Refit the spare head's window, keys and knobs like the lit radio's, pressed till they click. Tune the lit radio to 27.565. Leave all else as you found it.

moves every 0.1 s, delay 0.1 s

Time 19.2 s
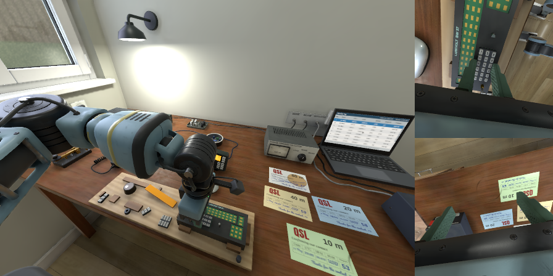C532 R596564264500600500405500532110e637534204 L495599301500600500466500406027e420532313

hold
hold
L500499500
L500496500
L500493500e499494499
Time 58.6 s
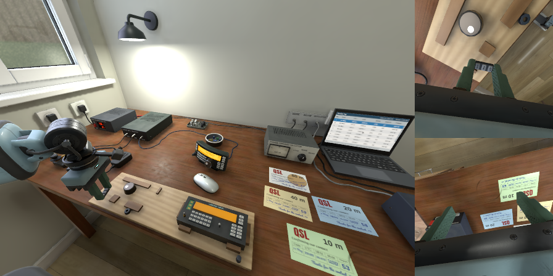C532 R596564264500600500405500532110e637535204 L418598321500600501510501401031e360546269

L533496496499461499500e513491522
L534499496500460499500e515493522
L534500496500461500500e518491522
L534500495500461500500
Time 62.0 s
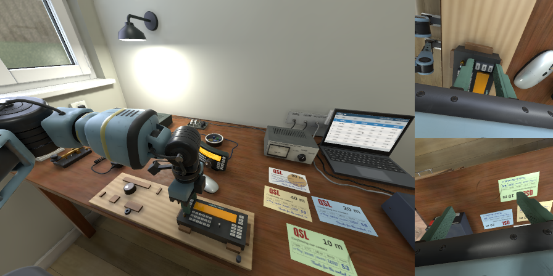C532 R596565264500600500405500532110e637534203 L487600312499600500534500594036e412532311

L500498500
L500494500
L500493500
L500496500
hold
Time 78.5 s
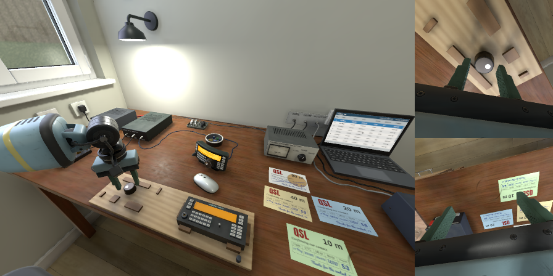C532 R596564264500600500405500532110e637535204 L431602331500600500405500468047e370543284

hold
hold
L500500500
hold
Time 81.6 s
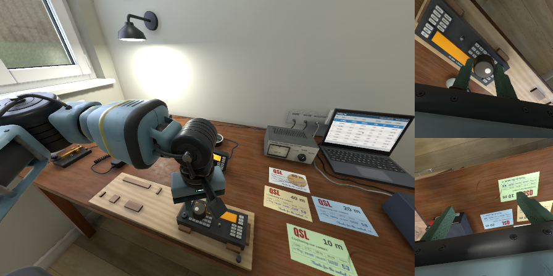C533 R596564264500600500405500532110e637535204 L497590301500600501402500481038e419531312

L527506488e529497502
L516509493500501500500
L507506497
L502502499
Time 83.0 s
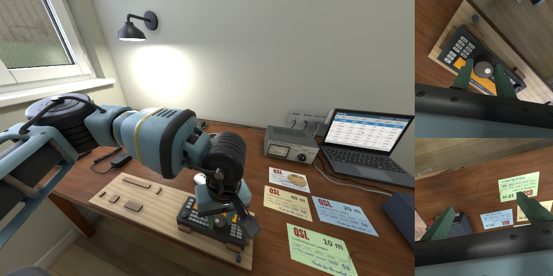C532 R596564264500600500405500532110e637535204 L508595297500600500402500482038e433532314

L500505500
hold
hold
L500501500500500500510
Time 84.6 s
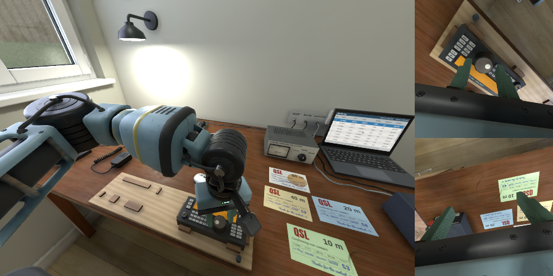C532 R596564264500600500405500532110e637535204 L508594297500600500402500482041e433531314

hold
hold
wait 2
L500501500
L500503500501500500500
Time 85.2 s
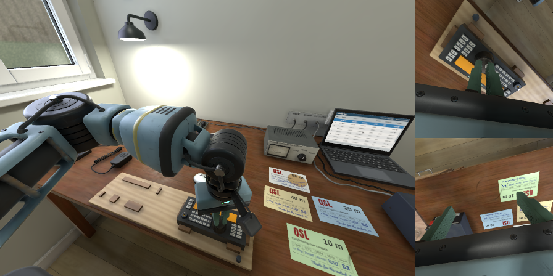C532 R596564264500600500405500532110e637535204 L508594297500600500402500482009e433531314

L500505500
L500506499
L500509500
L500513500
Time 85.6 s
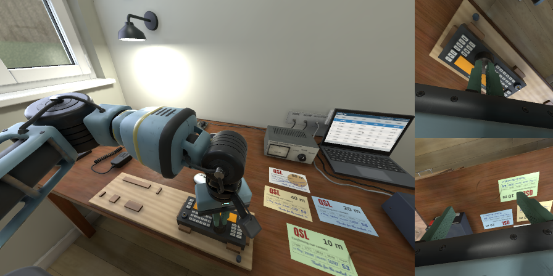C532 R596564264500600500405500532110e637535204 L508594297500600501402500482009e433531314

L500515500
L500518500
hold
L500518500
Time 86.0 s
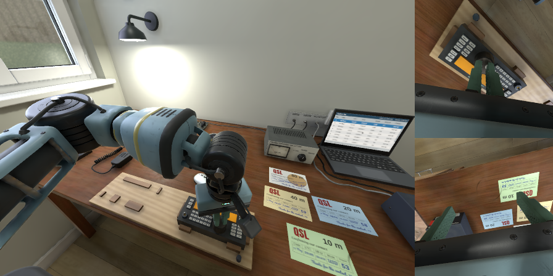C532 R596564264500600501405500532110e637535204 L508595297500600501402500482009e434532314

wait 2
L500512500
L500506500
L500501500
L500496500
L500495500
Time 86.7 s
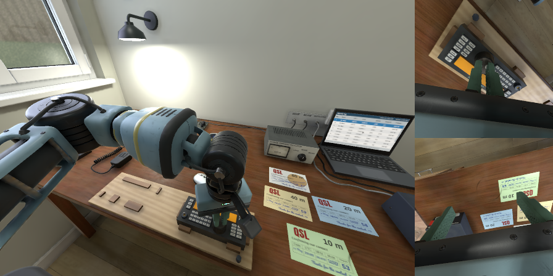C532 R596564264500600500405500532110e637535204 L508594297500600500402500482009e434532314

hold
L500499500
hold
L501499498500500500511
L505498492500502500500
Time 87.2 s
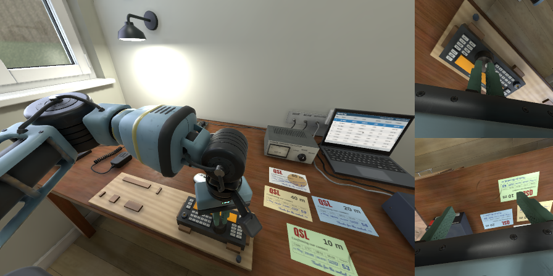C532 R596564264500600500405500532110e637535204 L508593297500600501402500482009e433531314

L509497485500505500500
L514498478500509500500e521494498
L516501473500513500500
L517506472500515500500
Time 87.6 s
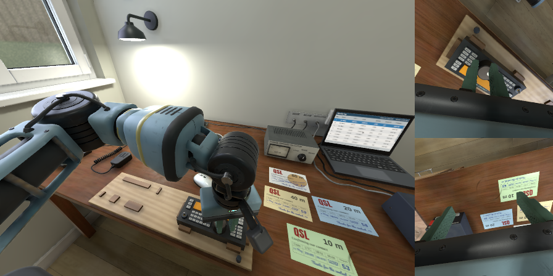C533 R596564264500600500405500532110e637535204 L512592291500600501401500490020e439530313

L516511474499515500500
L511515483499511500500
L504518493500507500500
L501512498500504500500
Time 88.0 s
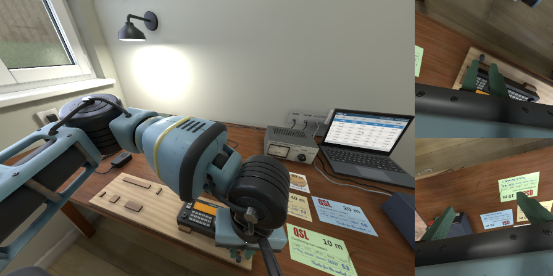C532 R596564264500600500405500532110e636535204 L518596281500600500401500510020e449532313

hold
L500500500
hold
L500502501
L501509504
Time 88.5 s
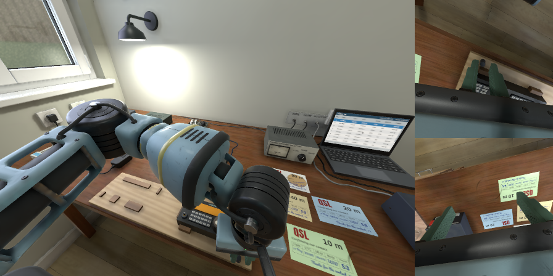C532 R596564264500600500405500532110e637535204 L518599280500600500401500514020e450534313

L502516507
L501517505
L500513502
L500507500
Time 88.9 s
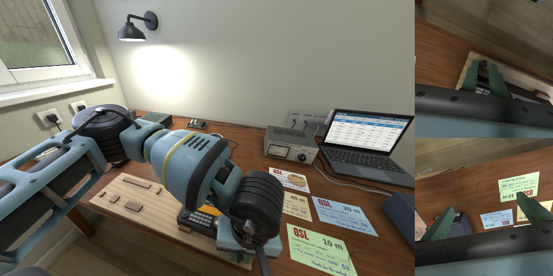C533 R596564264500600500405500532110e637535203 L519605282500600500401500514020e450537313

L500503500
hold
hold
L500500500500501500496
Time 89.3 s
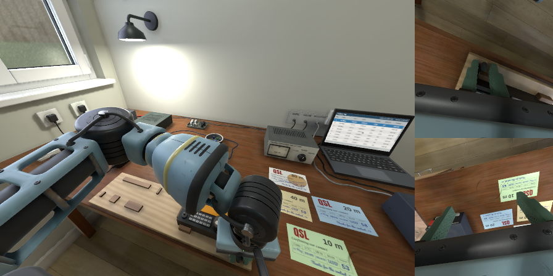C532 R596564264500600500405500532110e637535204 L519607282500600500401500514020e450539314

hold
L500500500500500500496
hold
L500500500500500500497
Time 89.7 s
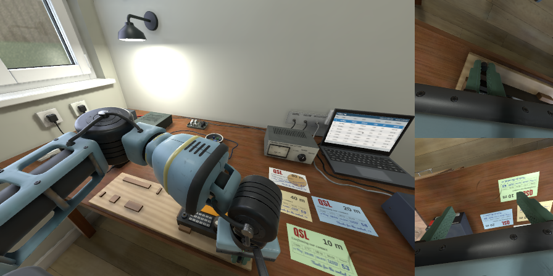C532 R596564264500600500405500532110e637535204 L519607282500600500401500515012e450539314

hold
L500500500500500500497
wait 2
L500489500e499489499
L498478501500502500500e495484499
L489471506500504500500
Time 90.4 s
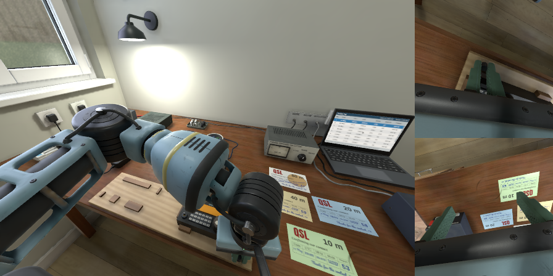C533 R596564264500600500405500532110e637535203 L518603282500600500401500515011e450537313

L479471513500505500500
L469479520500505500500
L462489525500506500500
L458496527500506500500
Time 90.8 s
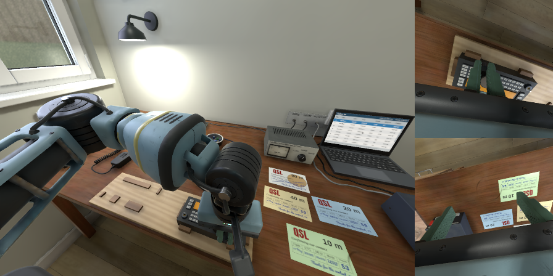C532 R596565264500600500405500532110e637535204 L508594289500600500403500522011e438532314

L458499527500506501500e450502495
L461501524500505501500e455502493
L465501521500505500500e462503491
L473502517
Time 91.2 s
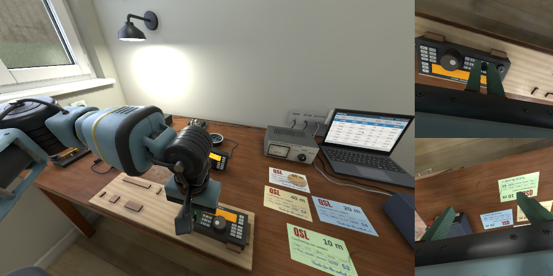C532 R596564264500600500405500532110e637535203 L491593299500600500405500531011e417532312

L482503512501502500500
L492502506
L498501502
L500500500500500501500
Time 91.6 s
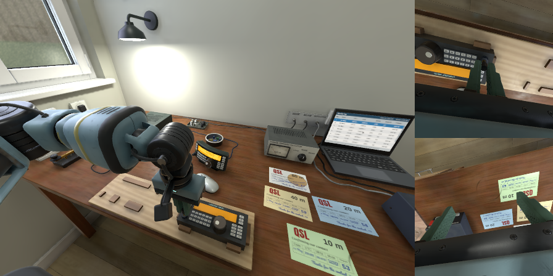C532 R596564264500600500405500532110e637535204 L484594304500600501406500534011e407534309

hold
L500500500
L500501500
L500503500499500500500
L500505499
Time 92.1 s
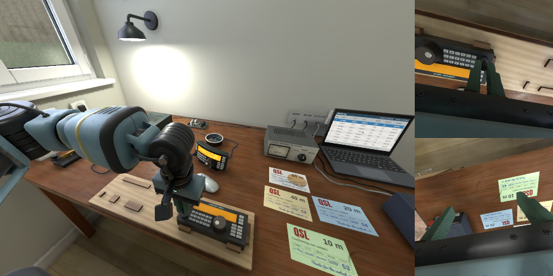C532 R596564264500600500405500532110e637535204 L484594304500600501406499534011e408534310

L500506500
L500506500
L500506500
hold
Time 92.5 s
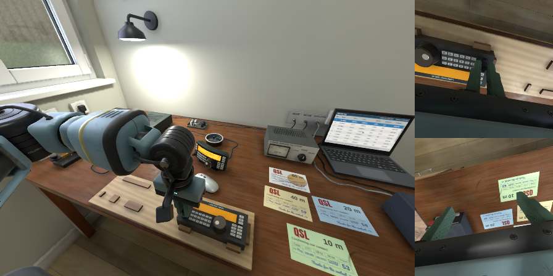C532 R596564264500600500405500532110e637535204 L484596304500600500406500534011e408535310

hold
L500501500500500500505
hold
hold
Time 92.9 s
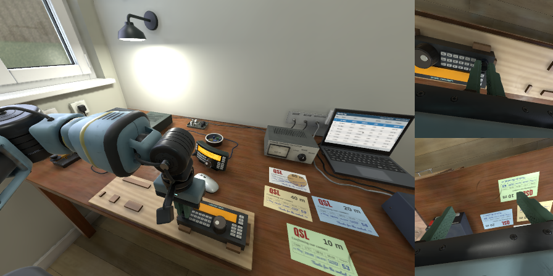C532 R596564264500600500405500532110e637535204 L484597304500600500406500534014e408536310

hold
L500498500
L500493500
L500489499
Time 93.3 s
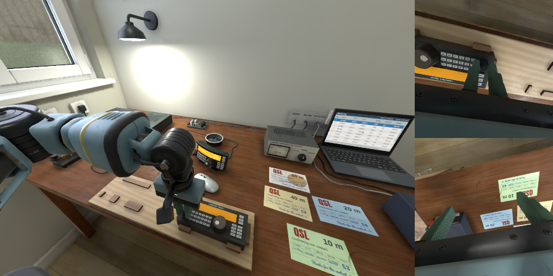C532 R596564264500600500405500532110e637535204 L484596304500600500406500534016e408536310

L500492499
hold
hold
hold
L500500500500500500484
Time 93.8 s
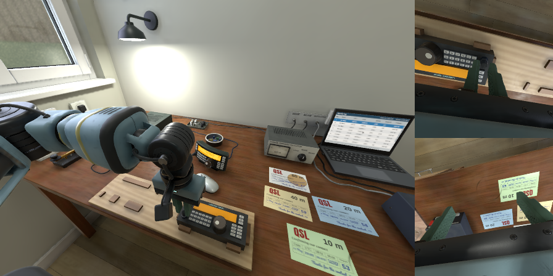C532 R596564264500600500405500532110e637535204 L484594303500600500406500534016e408534310

hold
hold
hold
L500501500
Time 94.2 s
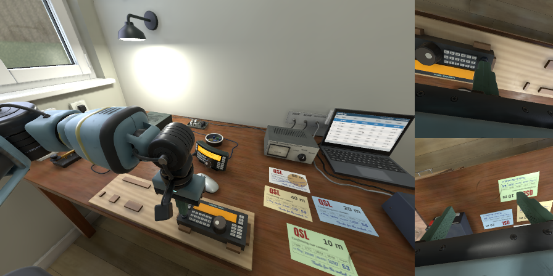C532 R596564264500600500405500532110e637535204 L484594303500600500406500534000e408534310

L500503501
L500506501
L500507500
L499510500
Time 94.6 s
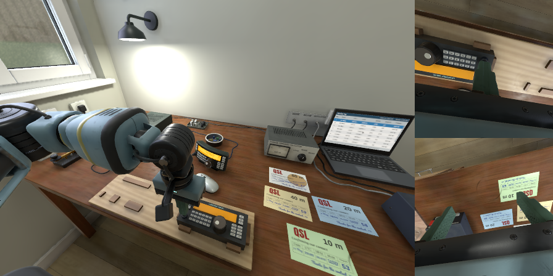C532 R596564264500600500405500532110e637535204 L484594304500600500406500534000e408535310

L499513500
L499515500500500501500
L499517500
L499518500
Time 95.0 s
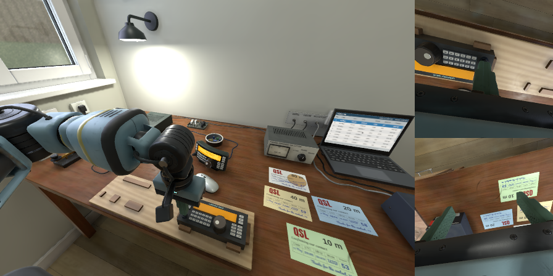C532 R596564264500600501405500532110e637535204 L484595304500600501406500534000e408536310

hold
hold
L499512500
L499506500
L499501500e500495500
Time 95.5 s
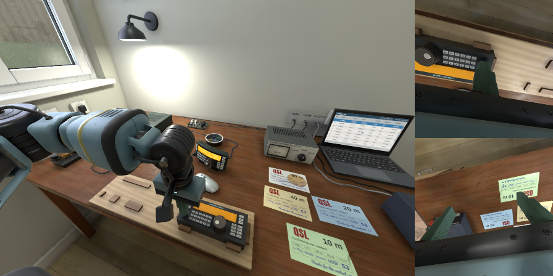C532 R596564264500600500405500532110e637535204 L484595304500600501406499534000e408535310

L499496500e499494499
L499495500
L500497500
hold
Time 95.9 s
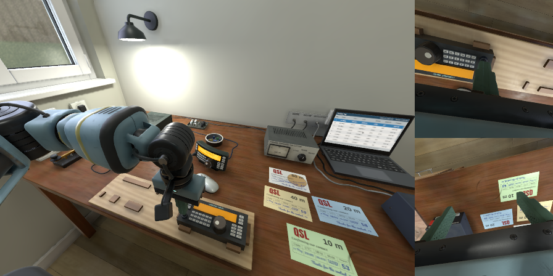C532 R596564264500600500405500532110e637535204 L484594304499600500406499534000e408534310

hold
R492501509502498502460 L500496505501500499500
R483503520505496504460 L499493511501500498500
R474504530507494505460 L498493517502499497500
R467504537509492506460e494497526 L498494520503499497500
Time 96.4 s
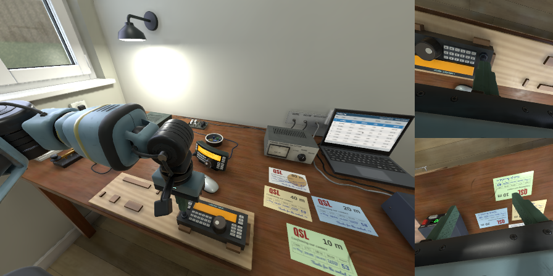C532 R593565268497600504405496529088e636535207 L484592306501600501406500534000e407534309

R461505544511491508460e492498530 L498496525505499496500
R457506549513491508460e489501535 L497498530506499494500
R455506550513490508460e487504537 L497500532506499493500
R455505550514490508469e486506537 L497500534506499493500
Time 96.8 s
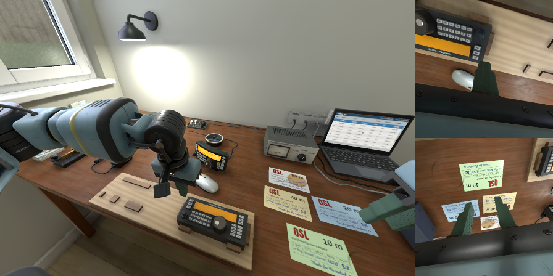C532 R577567286485597518403483515031e632534220 L483590317507599508405504532000e402534308

R455505551515490508500e483508535 L497499535506499493500
R455505551515490507500e482511535 L497500535506499493500
R455504551516491507500e480512534 L497500535507499493500
R455505550516491506500e478513533 L496500535507499493500
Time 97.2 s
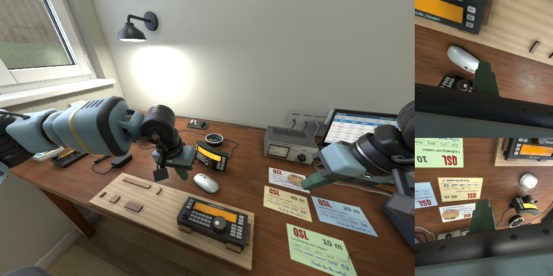C532 R558569308471590534404471496000e625537236 L482590332517597516406512531000e397537306

R455503551517491506500e475513533 L497498535506499492500
R456504550516492505500e473513531 L497499534506499492500
R456504550517493505500 L498499534506499493500
R456504550518493505500 L499499533506499493500
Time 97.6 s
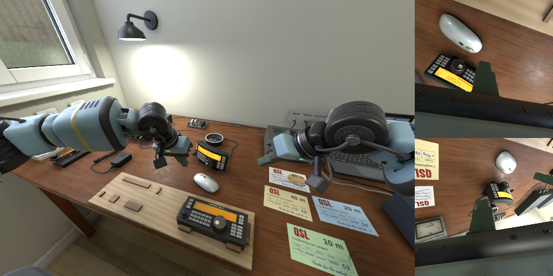C533 R539571330459577549409467476000e614543251 L480590347528593525407519531000e394540304

R457507549517493504500 L500502531506499494500
R458508549517493504500 L502502529506499494500
R462512544517494504500 L505503523504499495500
R468515538515496503500 L506504519503499496500
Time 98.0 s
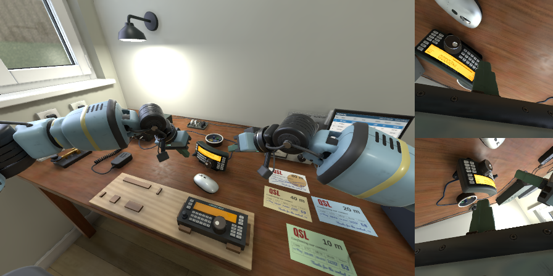C532 R520574352449561561414469459000e599551263 L480591360536587533409525532000e394543304

R476515528512497502500 L507504515
R484513519509498501500 L507504511501500498500
R493508511 L505502506501500499500
R498503504
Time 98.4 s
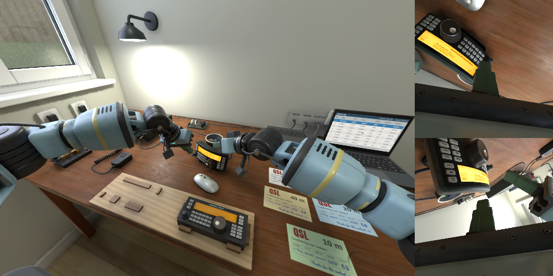C533 R509580365444548567418475449000e588559268 L483592367539585536410528532000e397545306

hold
hold
R501505505 L502506501
R502510509 L504511502
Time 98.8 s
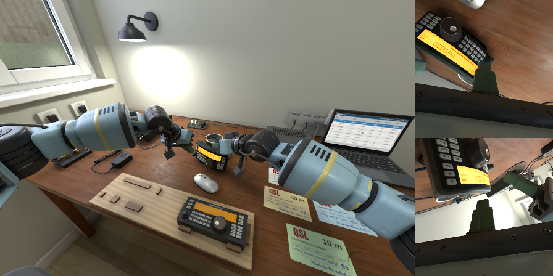C532 R508581366444547568418475449000e587560268 L484592368539584537410528532000e397545306

R500511508 L504513502
R499509505 L504511502
R499508502 L505511502
R499507500 L505510502e504500502
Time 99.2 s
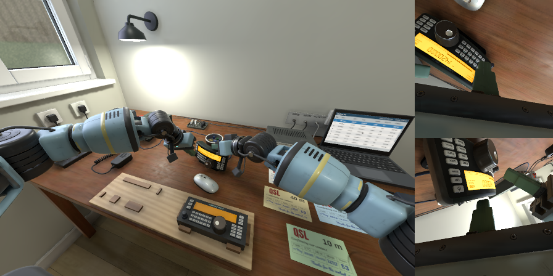C533 R509585369444547568418475449000e584562269 L485597369539584537410528532000e399547307

R500507499 L503507501
hold
R499507499
hold
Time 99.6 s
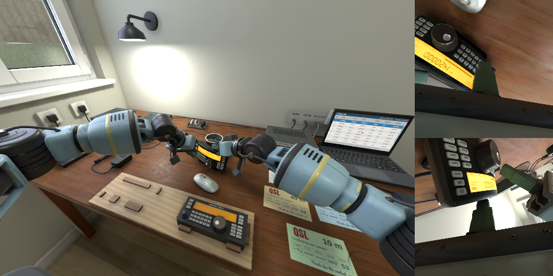C532 R509585369444546569418476449000e584562269 L487600369539584537410528532000e400547308

hold
hold
L505502504
L508504507
L502501502500500501500
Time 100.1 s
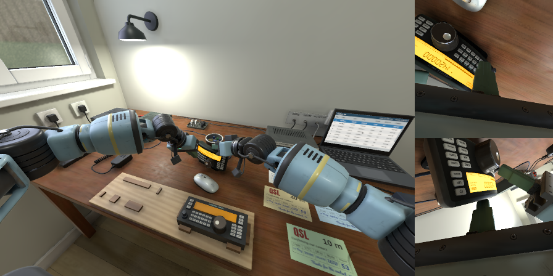C532 R509585369444546569418476449000e584562269 L488600370539584537410528532000e401547308

L493498496
L492502495
L496507497
L499507499
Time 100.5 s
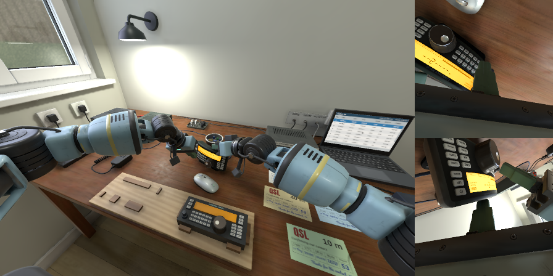C532 R509585369444546569418476449000e584562269 L486601369539585537409527532000e401547308

hold
hold
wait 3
L499501501
hold
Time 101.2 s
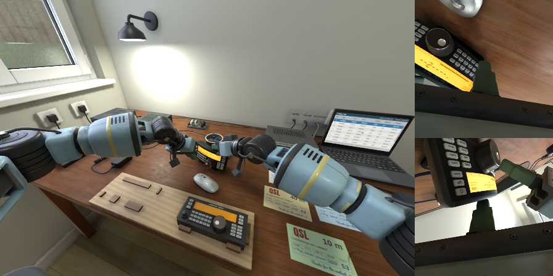C532 R509585369444546569418476449000e584562269 L486602369539585537409527532000e400548308

hold
hold
L507502504499500499500
L511504507
L503501502
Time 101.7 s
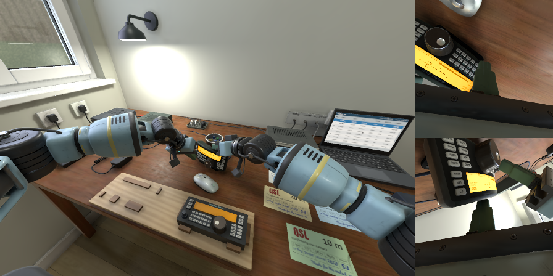C532 R509585369444546569418476449000e584562269 L487602370539585536410528532000e401548308

L494497494
L499494490
L509493488
L513494487
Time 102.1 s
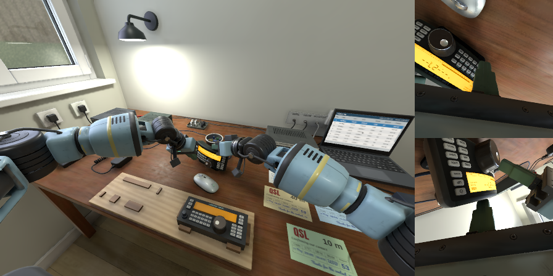C532 R509585369444546569418476449000e584562269 L487601368539585536410529532000e401548308

L512495489
L507497494
L503499498
hold
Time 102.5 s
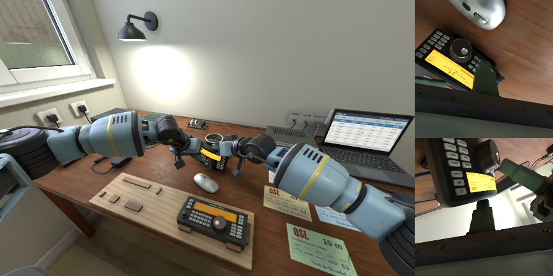C532 R509585369444546569418476449000e584562269 L492599363539585536410528532000e402547309

hold
L504503505500501500500
L507505509
L502502503
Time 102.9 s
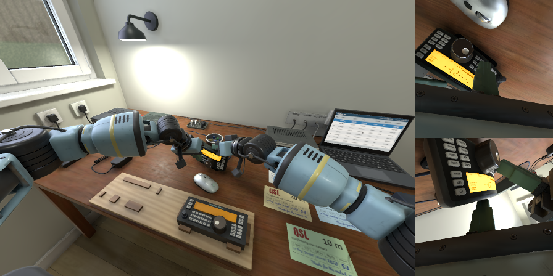C532 R509585369444546569418476449000e584562269 L493600364540585536410528533000e403547309

L494498495
L492498496496497497500
L494500502491494493500
L495502506485491490500
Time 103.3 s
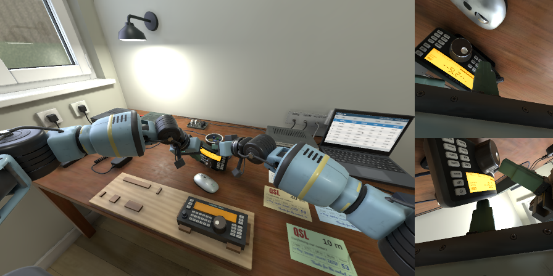C532 R509585369444546569418476449000e584562269 L491599364541585534410532529000e402547309

L493503507481488488500
L492504507479487487500
L492503507478486487500
L493502507478487489500e503506501
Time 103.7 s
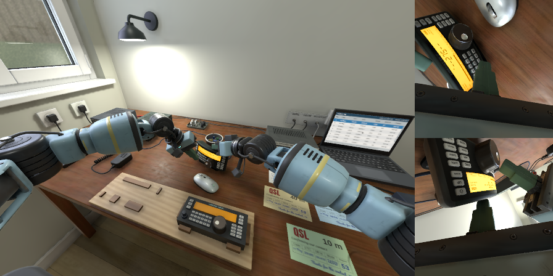C532 R509585369444546569418476449000e584562269 L488600366552584518415553501000e401551308

L494502506479489490500e505505502
L495502505484491493500
L497502504488493495500
L500502503
